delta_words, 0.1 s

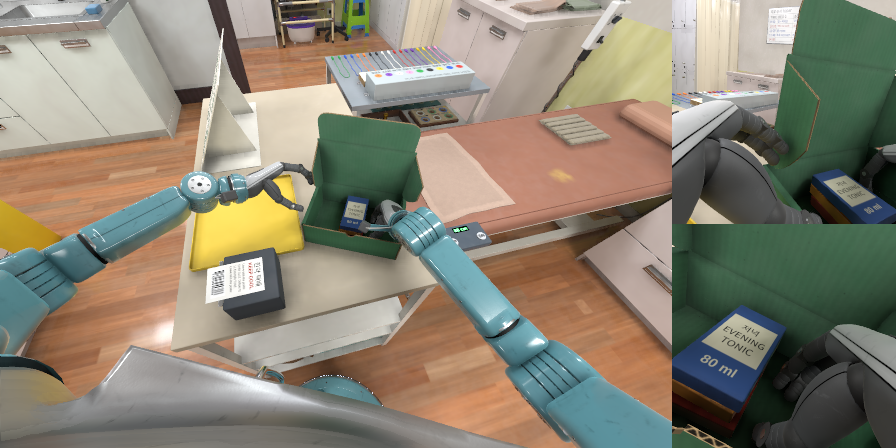R 100 535 374, -31 94 12, 26 -4 96, 35, tips 16 21 124, 21 73 125, 4 70 124. L -76 441 412, 81 57 -12, -34 29 -90, 64, tips 15 -9 125, 20 -89 125, 4 -87 125. Base. Head 12 54. Camera 554, 0 81 59, 100 0 0

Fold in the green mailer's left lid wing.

R right 1 down 13 near 2 tipnear 1 open 4t499500500i500501500m499509504 L right 34 up 3 near 4 cw 1 open 1t500502500i501503500m500499500 B500500500
